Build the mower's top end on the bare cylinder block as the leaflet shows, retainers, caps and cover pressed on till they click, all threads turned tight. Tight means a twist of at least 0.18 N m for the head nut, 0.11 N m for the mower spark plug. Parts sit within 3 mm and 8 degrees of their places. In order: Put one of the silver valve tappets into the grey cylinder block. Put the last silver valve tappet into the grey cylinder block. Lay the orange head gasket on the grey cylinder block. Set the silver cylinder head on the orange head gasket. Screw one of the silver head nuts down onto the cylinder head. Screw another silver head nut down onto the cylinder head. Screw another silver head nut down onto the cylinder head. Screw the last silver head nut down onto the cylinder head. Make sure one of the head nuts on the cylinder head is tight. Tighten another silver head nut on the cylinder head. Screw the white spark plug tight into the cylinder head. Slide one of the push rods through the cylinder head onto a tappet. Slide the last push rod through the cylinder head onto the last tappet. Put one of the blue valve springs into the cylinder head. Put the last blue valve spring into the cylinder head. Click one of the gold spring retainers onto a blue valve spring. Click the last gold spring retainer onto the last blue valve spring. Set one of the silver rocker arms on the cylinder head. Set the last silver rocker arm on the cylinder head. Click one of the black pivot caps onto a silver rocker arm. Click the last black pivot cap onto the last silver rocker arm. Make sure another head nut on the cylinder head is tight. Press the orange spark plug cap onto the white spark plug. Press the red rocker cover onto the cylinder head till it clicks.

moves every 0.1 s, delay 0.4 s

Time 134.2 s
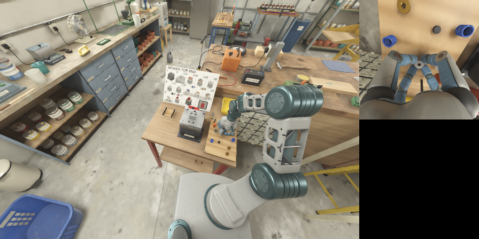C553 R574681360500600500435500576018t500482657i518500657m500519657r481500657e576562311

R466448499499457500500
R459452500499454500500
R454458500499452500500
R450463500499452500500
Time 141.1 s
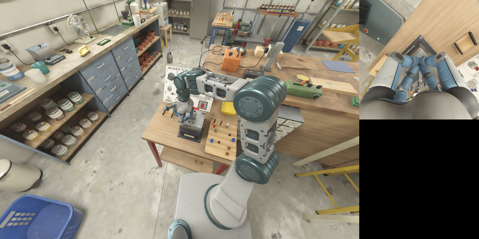C553 R501642359500600501539500592006t500487655i513500655m500513655r487500655e547555308

R500504500500556500500
R500504500500556500500
R500504500499553500500
R500504501499534500500
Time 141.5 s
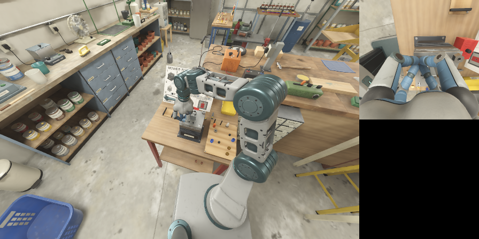C553 R501642359500600500594500534006t500487655i513500655m500513655r487500655e547554308

hold
R500504500500503499500
hold
R500504500500500500500
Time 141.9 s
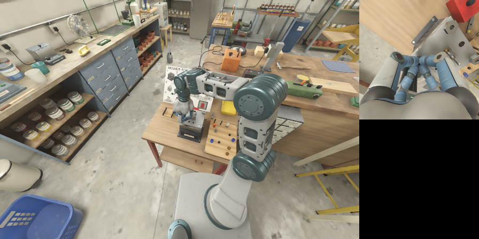C553 R501642359500600500590501456006t500487655i513500655m500513655r487500655e547554308

hold
R500503500t500507496
R500500500t500504498i491500495m500492495r508500495
R500496500499496500500t500498501i500500499m500500499r500500499
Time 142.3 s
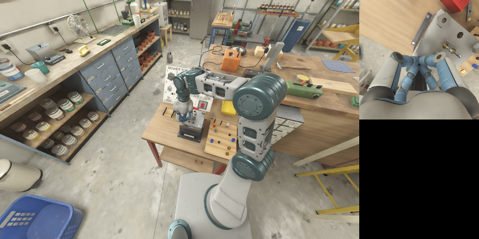C553 R501642359500600500584500445006t500487655i513500655m500513655r487500655e546554308

R500495500500476500500t500494502i506500502m500506502r494500502e501503500
R500496500500455500500t500493502i507500502m500507502r493500502e502503499
R500499500500445500500r494500503e501502500
R500500501500443500500t500500501i501500501m500501501r499500501
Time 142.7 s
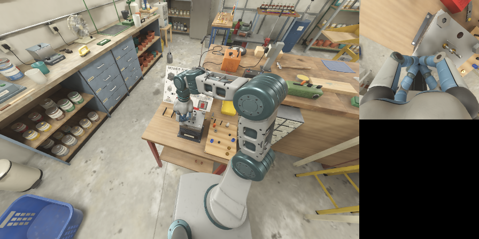C553 R501641359500600500584500446006t500487655i513500655m500513655r487500655e547554308

R500500500500442500500t500504498i495500498m500495498r504500498
R500500499500442500500t500504500i496500500m500497500r503500500
R500500500500442500500t500503498i495500498m500496498r505500498
R500500500500442500500t500501501i500500501m500500501r501500501
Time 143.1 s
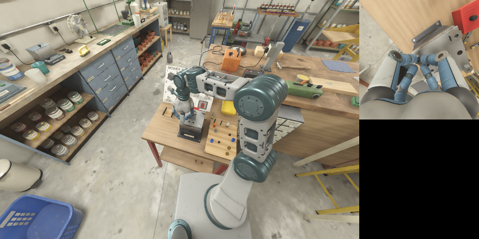C553 R501640359500600500600500497019t500481657i519500657m500518657r482500657e547554308

R500500500499442500500t500502499i496500498m500496498r504500498
R500500500500442500500t500500501i501500501m500501501r499500501
R500500500500443500500t500502499i495500498m500496498r505500498
R500500500500443500500t500498501i503500502m500503502r497500502
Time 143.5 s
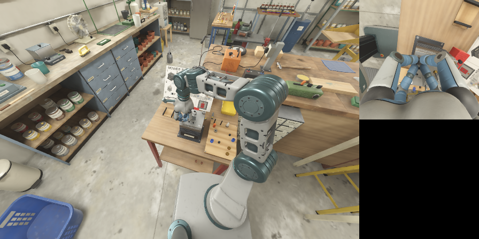C553 R501640359500600500567500574012t500484657i515500656m500515656r484500656e547554307

R500500500500442500500t500503498i495500498m500496498r504500498e501503500
R500500500500442500500t500507497i490500495m500490495r510500495
R500500500500442499500t500501500i499500500m500499500r501500500
R499501500500443500500i501500500r500500501
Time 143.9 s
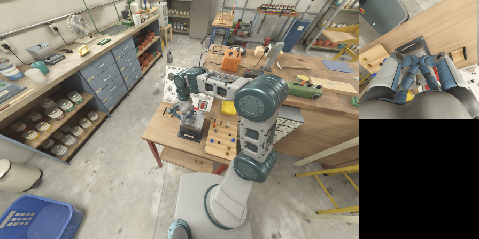C553 R501640359500600500488500599009t500485657i513500656m500514656r486500656e547554308

R500501500500443500500t500497502i505500502m500504502r496500502
R501500500500442500500
R500500500500442500500m500502501r497500501
R499501500500446500500
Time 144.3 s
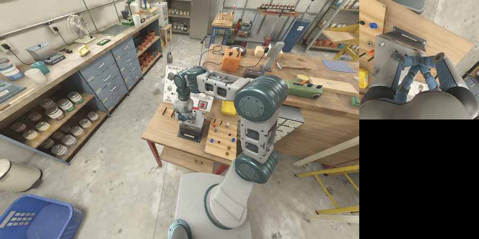C553 R501640359500600500417500556005t500488656i511500655m500512655r489500655e547555308

R500504500500466500500
R501507500501492500500
R501506500501522500500
R500504500500545500500e500505501
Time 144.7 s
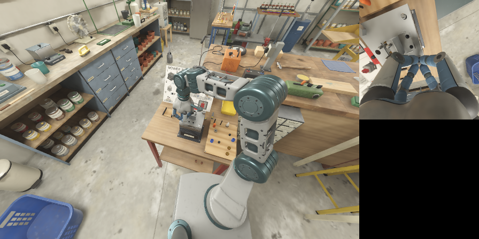C553 R501640359500600500403500474011t500485657i515500657m500515657r486500657e547555308

R500504500499556500500t500498501
R500504500500559500500
R499504500500559500500
R499504500500559500500i501500501
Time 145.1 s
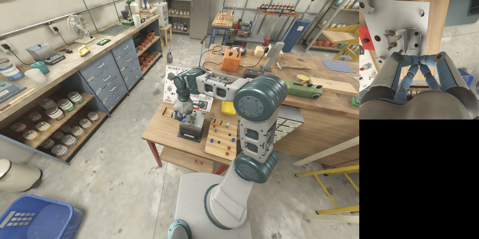C553 R501641359500600501409500459011t500486657i515500657m500515657r485500657e547555308

R500504500499559500500m500500501
R500504500500559500500
R500504500500559500500
R500504500500559500500i501500502
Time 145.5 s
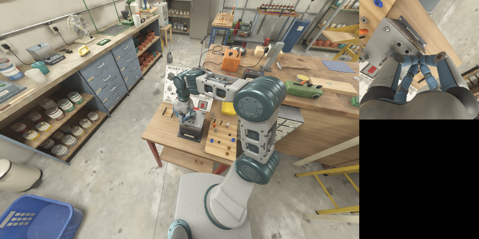C553 R501641359500600501408500539011t500485657i515500657m500515657r485500657e547555308

R500504501500559500500t500499500
R500504500500559500500
R500504500500559500500i502500501e501504500
R500504500500560500500i503500501e501504500
